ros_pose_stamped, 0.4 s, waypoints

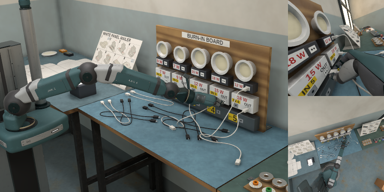R 648 658 110, 6 87 -49, 100 -5 4, 3, tips 16 35 124, 16 61 126, 7 45 62. Base. Camera 1548 -674 802, -67 64 -38, 71 70 -5
pose: {position: {x: 0.6484, y: 0.6581, z: 0.1105}, orientation: {x: -0.618, y: -0.602, z: -0.377, w: 0.337}}
gripper: {position: 0.0033}
thumb: {thumb_x: 0.0158, thumb_y: 0.0346, thumb_z: 0.1241}
index: {index_x: 0.0156, index_y: 0.0606, index_z: 0.1261}
middle: {middle_x: 0.0066, middle_y: 0.0452, middle_z: 0.0621}
base: {forward: 0.0000, left: 0.0000, turn_left: 0.000}

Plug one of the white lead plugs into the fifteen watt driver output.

pose: {position: {x: 0.6491, y: 0.6589, z: 0.1104}, orientation: {x: -0.618, y: -0.601, z: -0.378, w: 0.337}}
gripper: {position: 0.0000}
thumb: {thumb_x: 0.0174, thumb_y: 0.0441, thumb_z: 0.1211}
index: {index_x: 0.0174, index_y: 0.0511, index_z: 0.1232}
middle: {middle_x: 0.0066, middle_y: 0.0452, middle_z: 0.0620}
base: {forward: 0.0001, left: 0.0000, turn_left: 0.000}
